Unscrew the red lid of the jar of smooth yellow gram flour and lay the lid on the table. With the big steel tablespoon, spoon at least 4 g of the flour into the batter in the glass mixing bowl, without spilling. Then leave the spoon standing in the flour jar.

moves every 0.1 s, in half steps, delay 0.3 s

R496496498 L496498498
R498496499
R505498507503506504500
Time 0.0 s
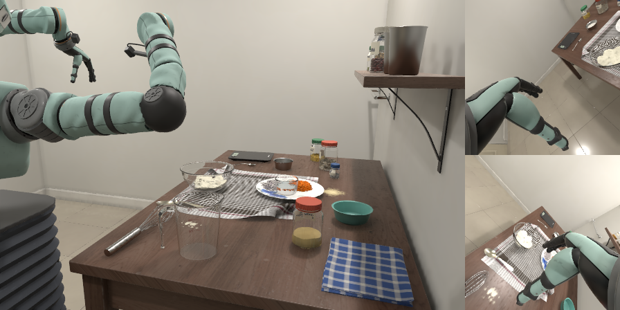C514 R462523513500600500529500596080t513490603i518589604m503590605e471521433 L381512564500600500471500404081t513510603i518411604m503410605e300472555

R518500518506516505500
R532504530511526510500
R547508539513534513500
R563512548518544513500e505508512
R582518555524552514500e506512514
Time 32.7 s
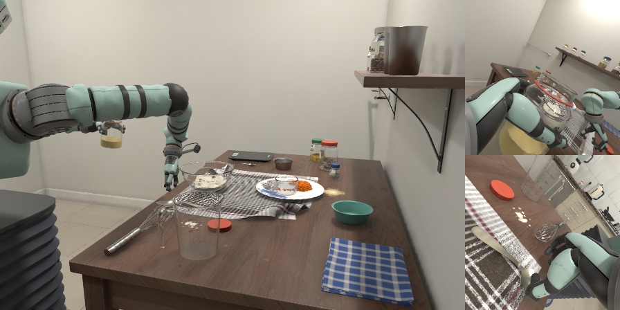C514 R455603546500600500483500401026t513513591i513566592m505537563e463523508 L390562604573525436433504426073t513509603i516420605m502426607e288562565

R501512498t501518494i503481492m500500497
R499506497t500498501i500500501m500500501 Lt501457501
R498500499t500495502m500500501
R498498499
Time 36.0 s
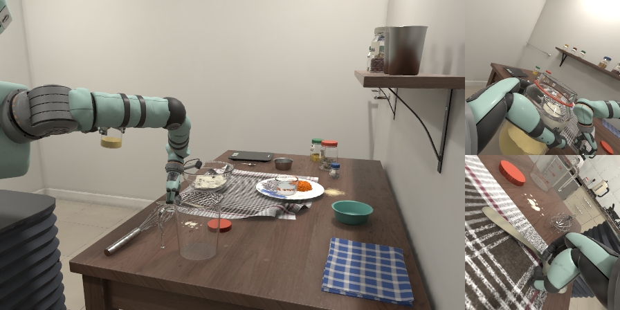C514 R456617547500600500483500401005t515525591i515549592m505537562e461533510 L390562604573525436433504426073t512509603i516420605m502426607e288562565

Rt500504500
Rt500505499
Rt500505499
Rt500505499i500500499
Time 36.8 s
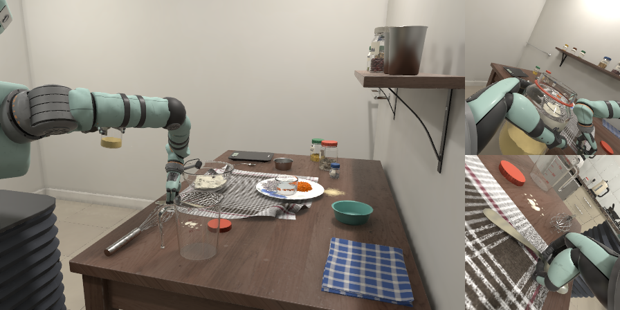C514 R456617547500600500483500401000t515533591i516543592m505537562e461533510 L390562604573525436433504426073t512509603i516420605m502426607e288562565

Rt501506496
Rt501506497m500500497 Lt501457501i501527500
Rm500500497
hold
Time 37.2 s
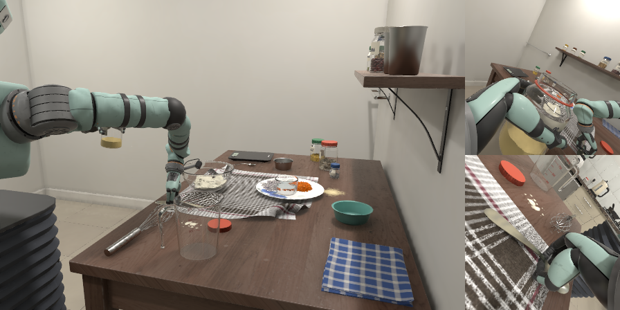C514 R456618547500600500483500401000t515533590i516542591m505537561e461533510 L390562604573525436433504426073t512509603i516420605m502426607e288562565

Rm500500497
hold
Rm500500498
Rm500500498
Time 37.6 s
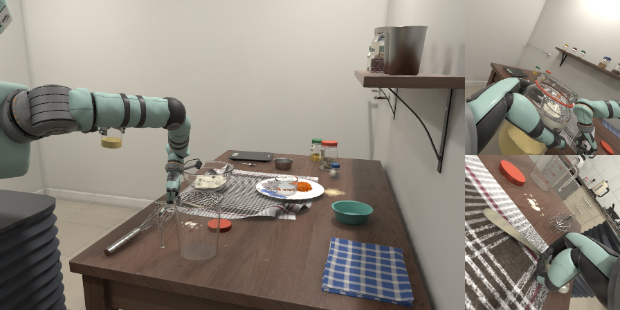C514 R456618547500600500483500401000t515533590i516542591m506537557e461533510 L390562604573525436433504426073t510509603i518420605m503426607e288562565

Rm500500498
Rm500500498
Rm500501498
hold
Lt504457501
hold
R496494498
R496492498
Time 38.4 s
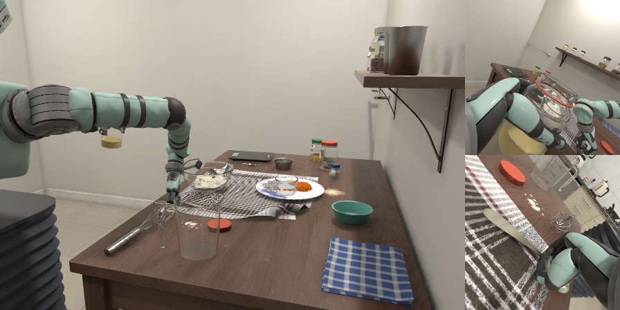C514 R456618547500600500483500401000t515533590i516542591m506538553e461533510 L390562604573525436433504426073t510509603i518420605m503426607e288562565

R497490496
R499486497
R499482497
R497482496
R497482496 Lt505457501i499528500
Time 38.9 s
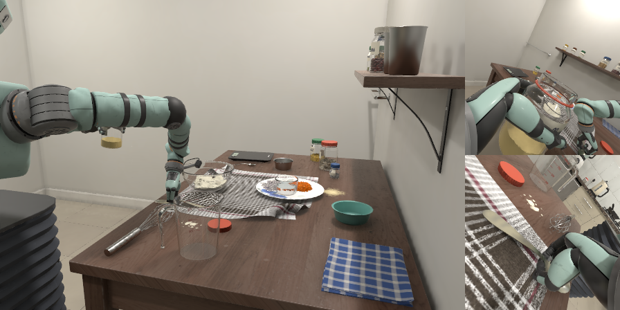C514 R455616547500600500483500401000t515533590i516542591m506538553e461532510 L390562604573525436433504426073t511509603i518420605m503426607e288562565

R498482499
R498484499
R498488499
hold
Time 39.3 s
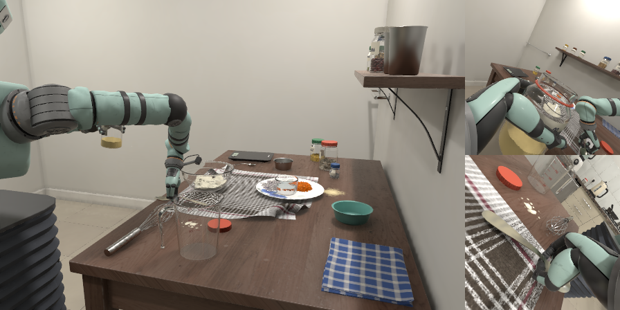C514 R456613547500600500483500401000t515533590i516542591m506538553e462530509 L390562604573525436433504426073t512509603i517420605m503426607e288562565

R497496496
R497496496
hold
hold
